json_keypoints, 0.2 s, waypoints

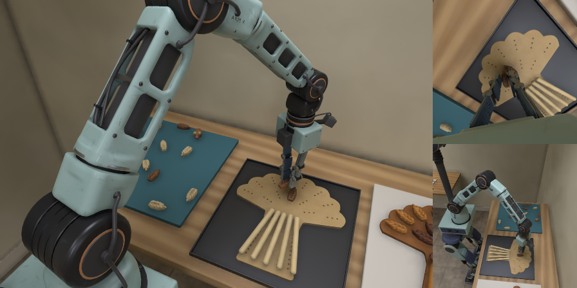R 524 -190 70, 1 1 -100, -57 -82 -1, 21. Base. Camera -148 -301 674, 72 35 -60, 43 -90 -1
{"arm": {"points": [522.2, -191.4, 189.6, 535.6, -173.4, 70.0, 512.1, -207.5, 69.4]}, "base": [0.0, 0.0, 0.000]}

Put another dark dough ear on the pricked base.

{"arm": {"points": [512.5, -232.1, 186.6, 525.8, -214.8, 66.9, 502.3, -248.6, 66.5]}}
